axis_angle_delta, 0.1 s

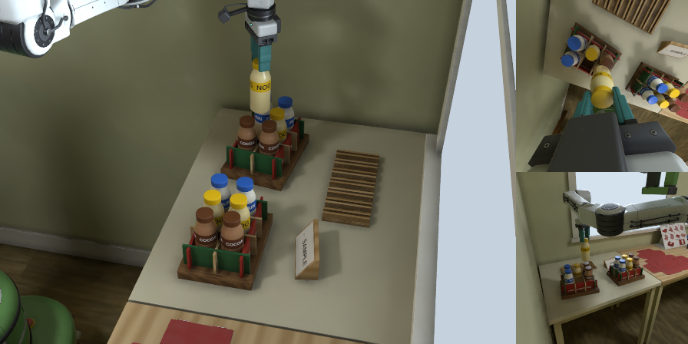R 813 240 1143, 0 0 -100, 35 -94 0, 38. Base. Camera 820 -1296 2029, -1 78 -63, 100 1 0

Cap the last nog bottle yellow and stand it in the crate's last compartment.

position: -0.9 4.1 -1.2; rotation: -0.03 0.02 1.00 3.0; gripper: 0.0
base: 0.0 0.0 0.0
